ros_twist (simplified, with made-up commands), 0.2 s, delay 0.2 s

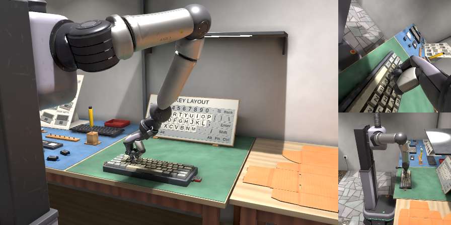R 317 -100 39, 0 0 -100, 0 100 0, 0, tips 18 37 68, 15 38 104, 5 37 63, -8 34 55. Base. Camera -497 -587 421, 89 39 -22, 40 -92 -1

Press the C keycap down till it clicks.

twist: {linear: {x: -0.001, y: -0.029, z: -0.019}, angular: {x: 0.00, y: 0.00, z: 0.00}}
gripper: {position: 0.000}
thumb: {thumb_x: 0.000, thumb_y: 0.000, thumb_z: 0.000}
index: {index_x: 0.000, index_y: 0.000, index_z: 0.000}
middle: {middle_x: 0.000, middle_y: 0.000, middle_z: 0.000}
ring: {ring_x: 0.000, ring_y: 0.000, ring_z: 0.000}
cmd_vel: {linear: {x: 0.000, y: 0.000}, angular: {z: 0.00}}
